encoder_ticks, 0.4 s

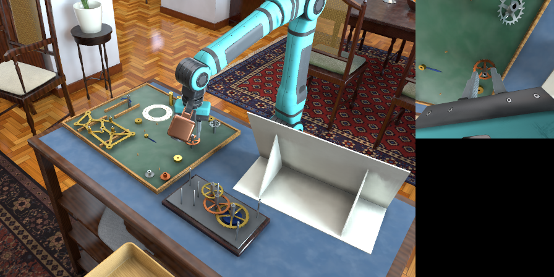R joints 13 -2 109 0 73 -40, 611 -128 72, 0 0 -100, -46 89 0, 28. Base. Camera 1415 454 820, -66 -43 -61, -56 83 3
2198,2026,3289,2048,2876,1588,28,0,0,2048

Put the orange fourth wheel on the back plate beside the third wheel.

2197,2028,3299,2048,2862,1588,28,0,0,2048
